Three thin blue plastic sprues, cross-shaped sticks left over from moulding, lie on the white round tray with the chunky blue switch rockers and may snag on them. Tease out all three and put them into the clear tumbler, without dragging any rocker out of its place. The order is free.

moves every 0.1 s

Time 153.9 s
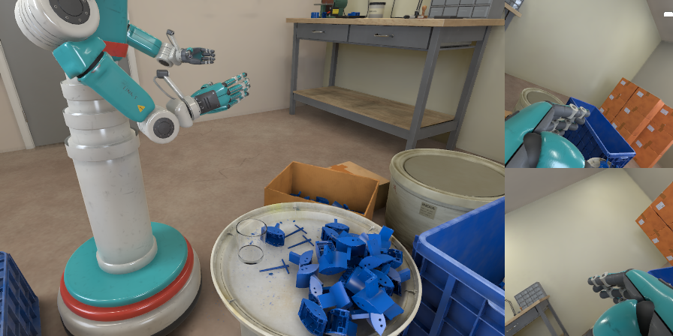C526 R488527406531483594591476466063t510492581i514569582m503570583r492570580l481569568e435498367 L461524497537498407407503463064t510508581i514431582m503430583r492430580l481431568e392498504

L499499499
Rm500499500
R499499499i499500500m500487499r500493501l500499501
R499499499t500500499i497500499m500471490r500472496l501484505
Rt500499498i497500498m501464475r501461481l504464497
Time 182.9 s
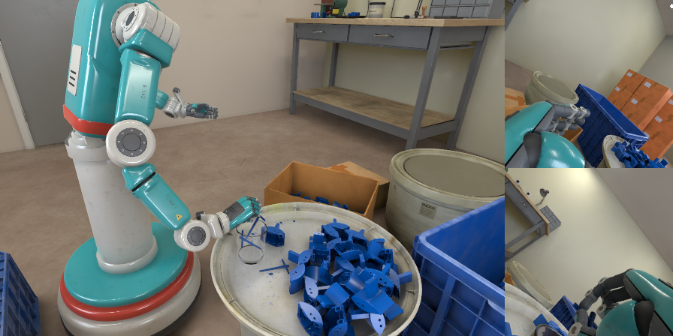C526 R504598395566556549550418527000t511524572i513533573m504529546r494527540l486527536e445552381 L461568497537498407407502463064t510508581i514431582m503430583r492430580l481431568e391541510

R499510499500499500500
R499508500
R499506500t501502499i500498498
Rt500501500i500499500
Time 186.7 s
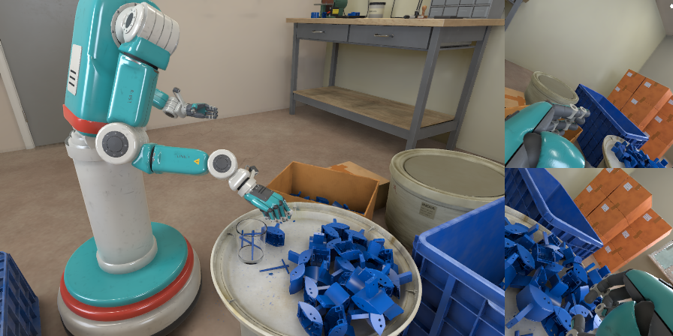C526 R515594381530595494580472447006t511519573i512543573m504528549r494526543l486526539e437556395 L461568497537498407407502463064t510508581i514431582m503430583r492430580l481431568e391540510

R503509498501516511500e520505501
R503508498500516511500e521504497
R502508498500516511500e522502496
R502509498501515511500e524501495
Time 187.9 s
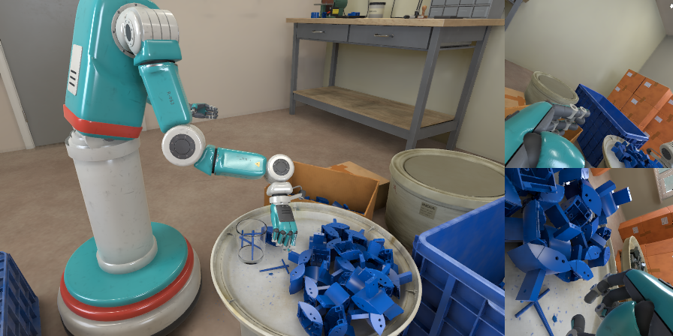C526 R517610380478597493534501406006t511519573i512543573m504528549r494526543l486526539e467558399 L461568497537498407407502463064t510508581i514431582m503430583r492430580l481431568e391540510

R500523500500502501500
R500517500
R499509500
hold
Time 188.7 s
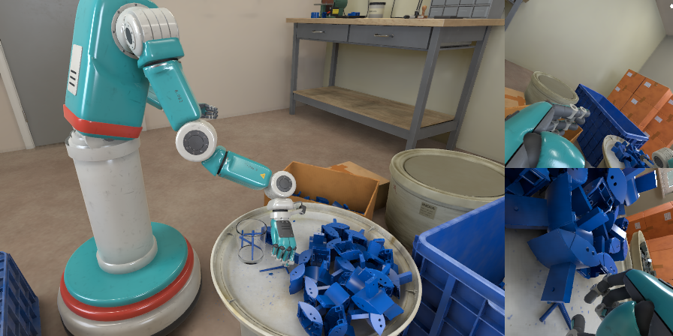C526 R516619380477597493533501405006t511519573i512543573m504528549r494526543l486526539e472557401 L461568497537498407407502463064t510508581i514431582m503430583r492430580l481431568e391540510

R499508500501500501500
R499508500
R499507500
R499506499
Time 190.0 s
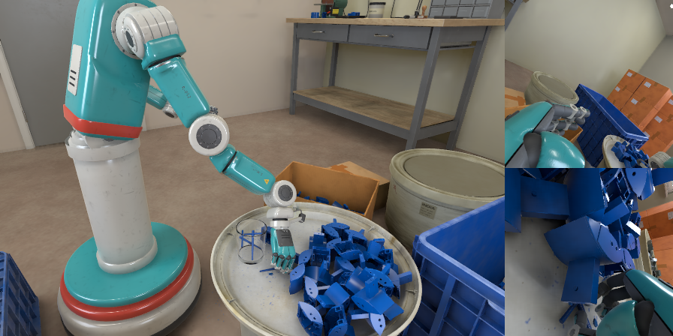C526 R516624380477597494532502405000t511523572i512539573m504528549r494526543l486526539e478554403 L461568497537498407407502463064t510508581i514431582m503430583r492430580l481431568e391540510

hold
Rt500502500i501495500
Rt500500499i500499499
Rt500502498i500498498m500500499r500501499l501500499
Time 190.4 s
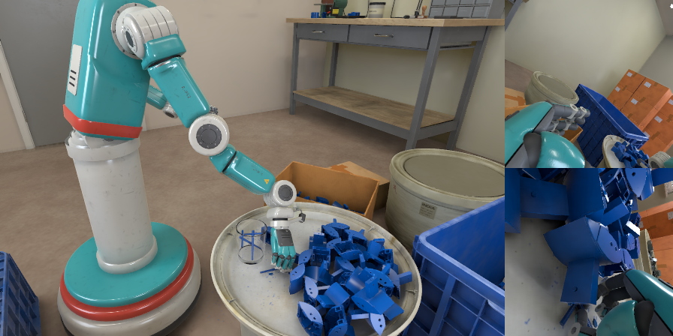C526 R516624380477597494532502405000t511524573i512536573m504528549r494526543l486526539e478554403 L461568497537498407407502463064t510508581i514431582m503430583r492430580l481431568e391540510

R499499500m500500498r500500498
R499497500t501503499i501497500l500500498
R499494500m500500498r500500498
R499491500
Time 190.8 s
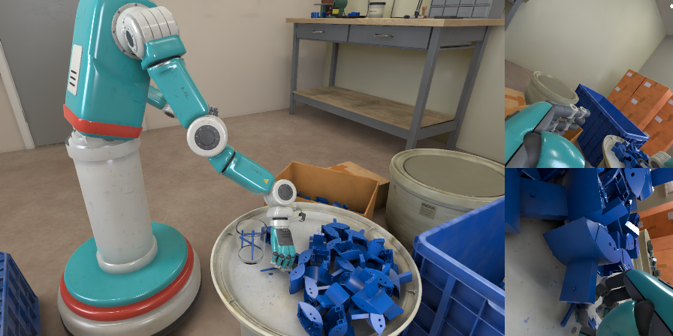C526 R516623380477597494532502405000t511524572i513535573m504529547r494526541l486526537e477555403 L461568497537498407407502463064t510508581i514431582m503430583r492430580l481431568e391540510

R499489500
R499486500t500504499i500497498m500500499l500500499
R499483500
R499483500
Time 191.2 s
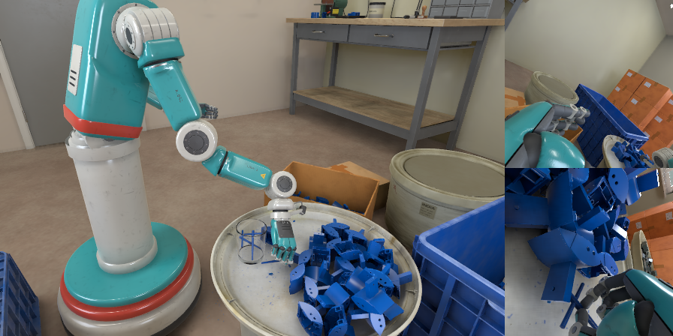C526 R516618380477597494533502405000t511525572i513535573m504529545r494527541l486526536e471557401 L461568497537498407407502463064t510508581i514431582m503430583r492430580l481431568e391540510

R499485500
R499488500
R499492500
hold
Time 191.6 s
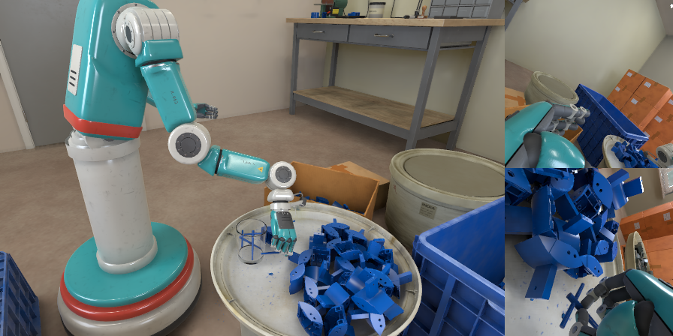C526 R516613380476597494533502405000t511525572i513536573m505529545r494527540l486526536e468558400 L461568497537498407407502463064t510508581i514431582m503430583r492430580l481431568e391540510

hold
hold
R500491500501499497500
R499483501502497494500
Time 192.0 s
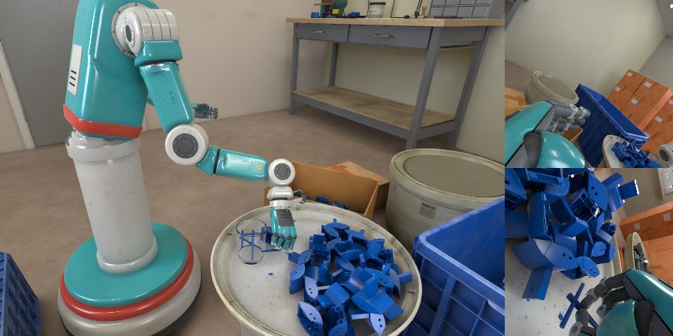C526 R516610380479598495534502406000t511525572i513536573m505529545r494527540l486526536e467558400 L461568497537498407407502463064t510508581i514431582m503430583r492430580l481431568e391540510

R497482501504495490500
R496483502506493487500
R495484502506492486500e473499486
R495486503506491486500e474496482
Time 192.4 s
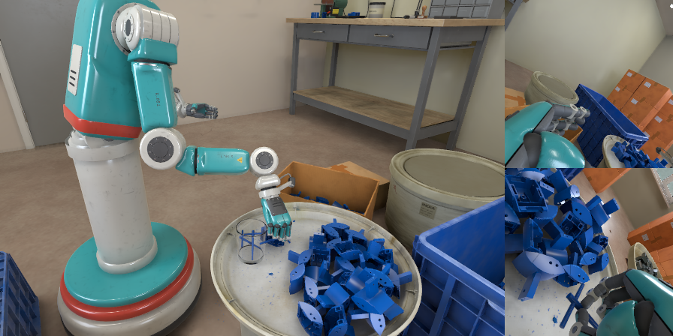C526 R515603381498600502544502410000t511525572i513536573m505529545r494527540l486526536e456559395 L461568497537498407407502463064t510508581i514431582m503430583r492430580l481431568e391540510

R495488504506491485500e475494482
R494488504506492485500t502503498i501496497e475494486
R494488505506492485500
R494489505507491485500
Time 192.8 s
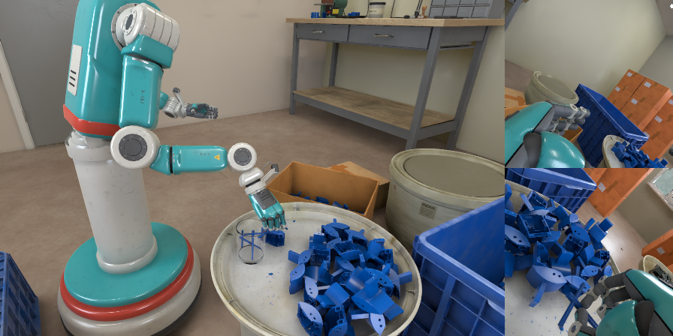C526 R513598384519597512555499417000t512525572i513535573m504529545r494527540l486526536e445556389 L461568497537498407407502463064t510508581i514431582m503430583r492430580l481431568e391541510

R493490506507491485500
R493490507506492486500
R493491507506492486500
R492492507506491485500
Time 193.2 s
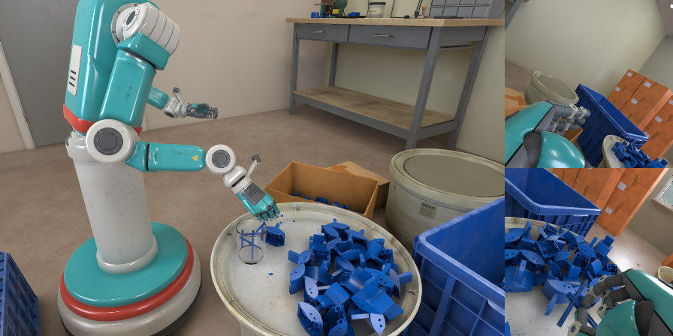C526 R511594387537590524565494424000t512525572i513535573m504529545r494527540l486526536e435553388 L461568497537498407407502463064t510508581i514431582m503430583r492430580l481431568e391541510

R492493508506491485500
R492494508507492485500
R492495509507492485500
R492496509506492486500
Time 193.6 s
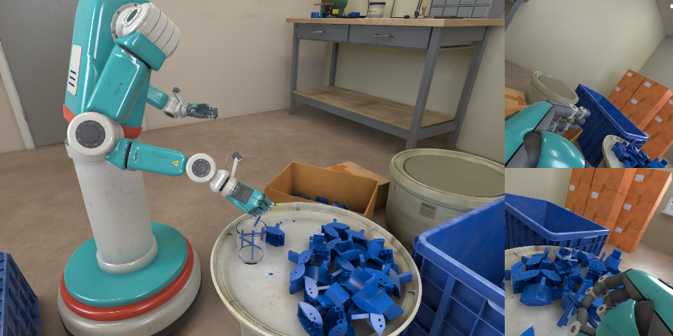C526 R508591391551577538571486431000t512525572i513535573m504529545r494527540l486526536e427550388 L461568497537498407407502463064t510508581i514431582m503430583r492430580l481431568e391541510

R491497511506492486500
R490499512506492487500
R491504510504494490500
R494508507502497494500
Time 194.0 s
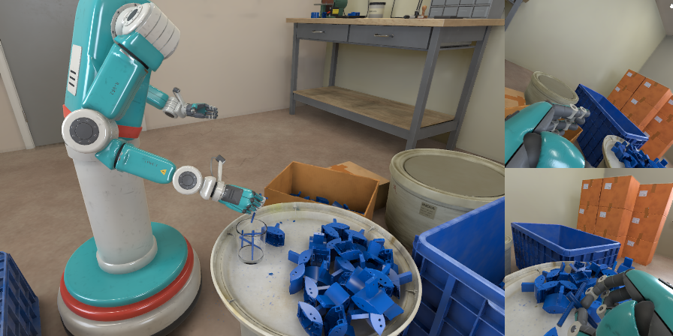C526 R504592396559565548575478437000t512525572i513535573m504529545r494527540l486526536e424549391 L461568497537498407407502463064t510508581i514431582m503430583r492430580l481431568e391541510

R497506504
hold
hold
hold
R499505497499499501500
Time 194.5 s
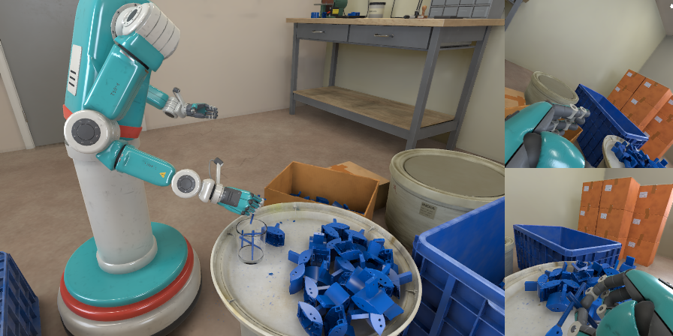C526 R504593396559564548575478437000t512525572i513535573m504529545r494527540l486526536e424549393 L461568497537498407407502463064t510508581i514431582m503430583r492430580l481431568e391541510

R499510495498499502500
R498512492497500503500
R498512489496500503500
R498512491
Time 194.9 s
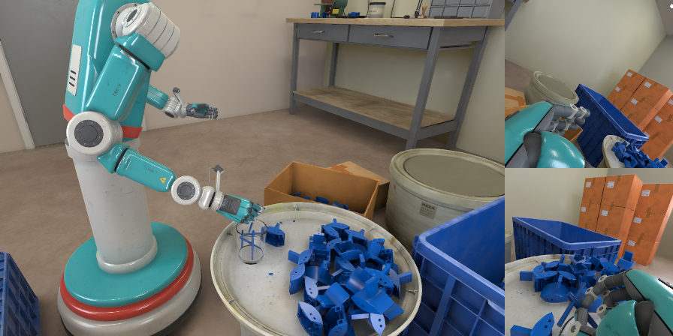C526 R503597393557569546576478439000t512525572i513535573m504529545r494527540l486526536e426550391 L461568497537498407407502463064t510508581i514431582m503430583r492430580l481431568e391541510

R498512494
R499510497
R500507499t501502499i500497499
Rt500501500i500499500
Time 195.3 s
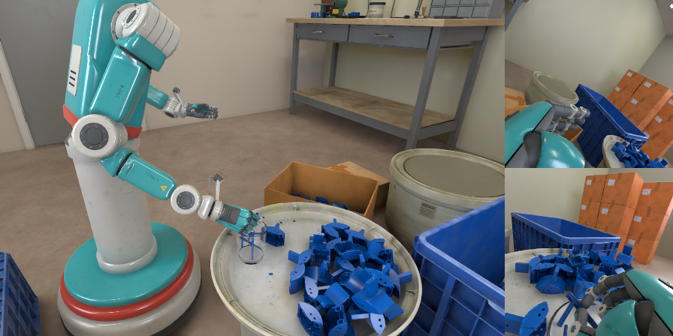C526 R503602392556569546576478439000t512525572i513535573m504529545r494527540l486526536e428551392 L461568497537498407407502463064t510508581i514431582m503430583r492430580l481431568e391541510

Rt500499500i500501500
Rt500497500i500503500
Rt500495500i500505500
Rt500496500i500506500m500500501
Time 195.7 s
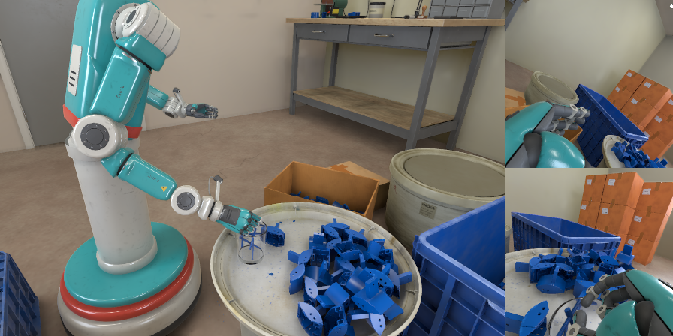C526 R503602392556569545576478439001t512522572i513538573m504529545r494527540l486526536e428551392 L461568497537498407407502463064t510508581i514431582m503430583r492430580l481431568e391541510

Ri499504500m500500502r500500502l500500502
Rt499499500m500500503
Rr500500502l500500502
Ri499501500
Rr500500501l501500501
hold
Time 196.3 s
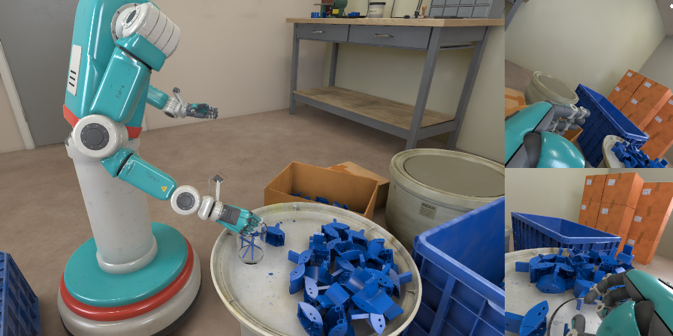C526 R503602392556569545576478439006t511519572i512543573m504529548r494527543l486526539e428551392 L461568497537498407407502463064t510508581i514431582m503430583r492430580l481431568e391541510

hold
R500497500
R500494500
R499488499
R498483499t499495500i499506500
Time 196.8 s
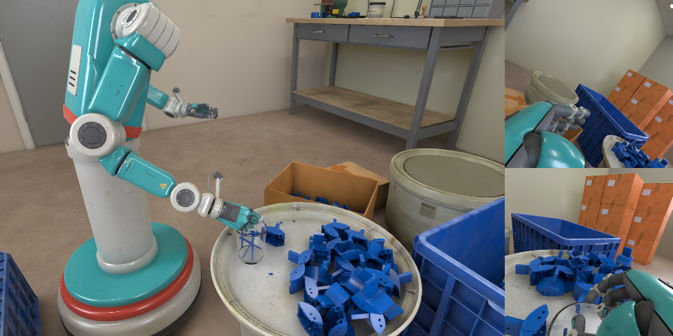C526 R503599392556569545576478439006t511519572i512543573m504529548r494527543l486526539e426550391 L461568497537498407407502463064t510508581i514431582m503430583r492430580l481431568e391541510

R496477499t499491500i499508500
R493472499t499495500i499505500
R488468498t499487500i499512500
R485468497t499495500i499504500m500500501
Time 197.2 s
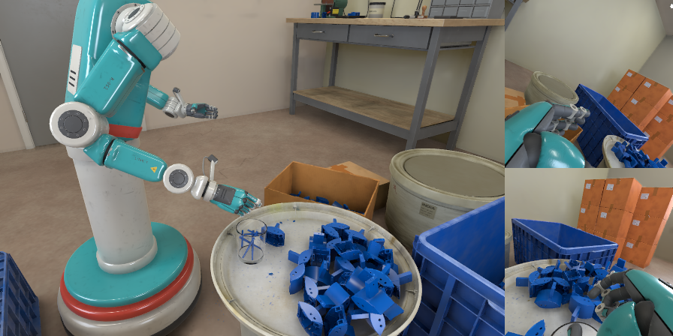C526 R500588391556569545576478439019t510511573i510551573m504529548r494527543l486526539e420544388 L461568497537498407407502463064t510508581i514431582m503430583r492430580l481431568e391541510

R483471496t500489502i500513504
R483476497t500489506i500512507
R485483497t500488507
R489489498t500492504i500506502
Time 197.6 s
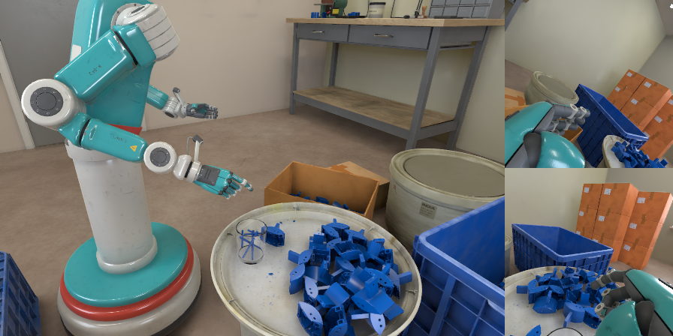C526 R493578390556569545576478439041t510497578i510567580m504529549r494527543l486526539e412534386 L461568497537498407407502463064t510508581i514431582m503430583r492430580l481431568e391541510

Rt500495501
R498499499t500498500
hold
R500500499
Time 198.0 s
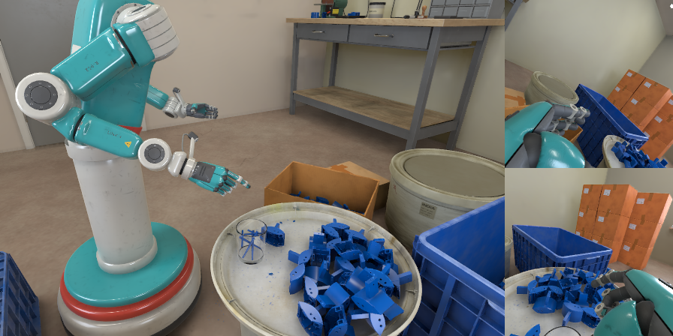C526 R491576390556569546576478439046t510492580i510569580m504529549r494527543l486526539e411533387 L461568497537498407407502463064t510508581i514431582m503430583r492430580l481431568e391541510

hold
hold
hold
hold
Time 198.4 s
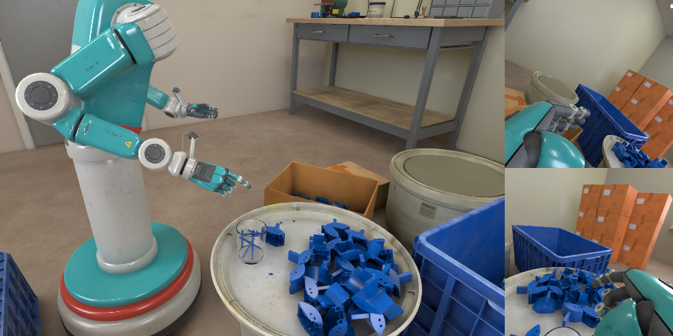C526 R491576390556569545576478439046t510492580i510569580m504529549r494527543l486526539e411533386 L461568497537498407407502463064t510508581i514431582m503430583r492430580l481431568e391541510

hold
hold
hold
hold
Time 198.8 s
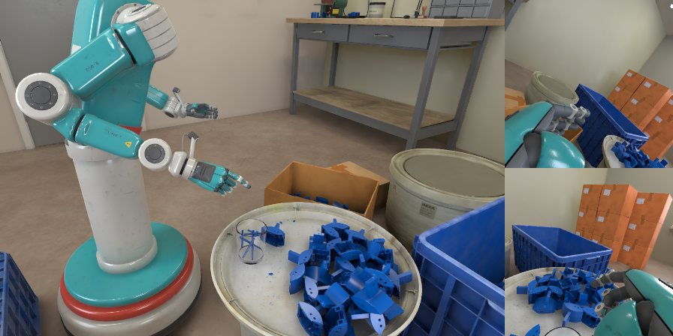C526 R492576390556569546576478439046t510492580i510569580m504529549r494527543l486526539e411533386 L461568497537498407407502463064t510508581i514431582m503430583r492430580l481431568e391541510

done
